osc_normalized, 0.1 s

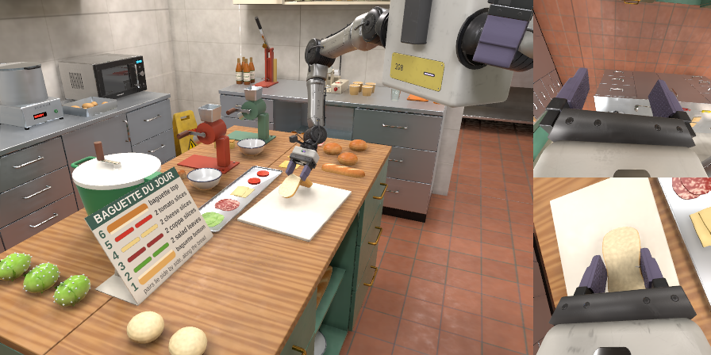R 253 -388 109, 62 41 -67, 56 -83 0, 53. L 374 503 663, 13 -9 -99, -78 -63 -5, 94. Base. Camera 815 902 732, -30 -86 -41, -94 33 -1

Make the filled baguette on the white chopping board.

[0.026, 0.016, -0.001, 0.000, 0.000, 0.047, -0.13, 0.000, 0.000, 0.000, 0.000, 0.000, 0.000, -1.00, 0.000, 0.000, 0.000]
